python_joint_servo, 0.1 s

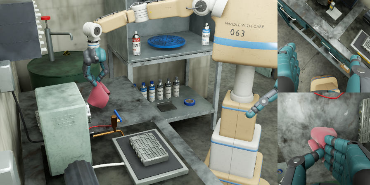R joints -2 80 73 81 -84 34, 353 -722 176, 1 0 -100, 62 -79 1, 0, tips 0 -11 176, 43 12 182, 14 12 182, -14 12 182, -43 12 182. L joints 27 11 114 20 -103 108, 595 176 248, 53 -21 -82, -6 -98 21, 156, tips 0 97 180, 43 -93 183, 14 -93 183, -14 -93 183, -43 -93 183. Torso joints 677. Camera 1656 127 837, -82 -38 -44, -41 91 -2
right.servo_j([-0.037, 1.399, 1.274, 1.417, -1.471, 0.601])
right.gripper.move(0.000)
right.move_thumb(0.000, -0.011, 0.176)
right.move_index(0.043, 0.012, 0.182)
right.move_middle(0.014, 0.012, 0.182)
right.move_ring(-0.014, 0.012, 0.182)
right.move_little(-0.043, 0.012, 0.182)
left.servo_j([0.466, 0.188, 1.986, 0.357, -1.803, 1.882])
left.gripper.move(0.156)
left.move_thumb(0.000, 0.097, 0.180)
left.move_index(0.043, -0.093, 0.183)
left.move_middle(0.014, -0.093, 0.183)
left.move_ring(-0.014, -0.093, 0.183)
left.move_little(-0.043, -0.093, 0.183)
torso.move(0.677)

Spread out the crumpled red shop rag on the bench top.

right.servo_j([-0.036, 1.398, 1.271, 1.415, -1.472, 0.598])
right.move_thumb(0.000, 0.006, 0.167)
right.move_index(0.043, 0.005, 0.179)
right.move_middle(0.014, 0.005, 0.179)
right.move_ring(-0.014, 0.005, 0.179)
right.move_little(-0.043, 0.005, 0.179)
